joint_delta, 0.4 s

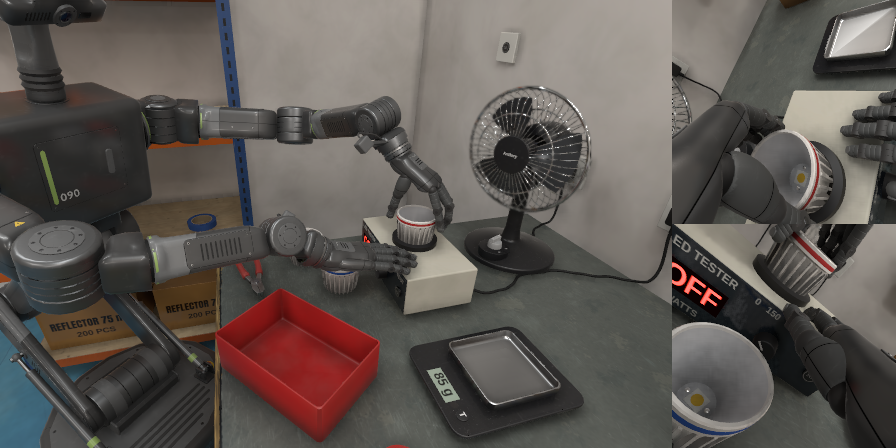R joints 86 -2 -90 59 -128 31 -148, 636 197 41, 24 24 -94, 65 68 34, 31, tips 55 104 74, 27 144 95, 4 155 99, -18 146 96, -40 123 85. L joints 91 44 -66 71 63 -70 24, 686 326 147, 1 1 -100, -100 1 -1, 96, tips 15 10 124, 21 -102 125, 4 -103 125, -12 -104 122, -28 -103 103. Torso joints 186. Camera 889 -369 512, -44 77 -47, 87 50 1

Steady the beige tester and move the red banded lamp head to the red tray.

R496490489479525499480485t500500500i500496504m501495506r501496504l500499501 L499499500497500502498486t500492500i500507500m500508500r500508500l500505502
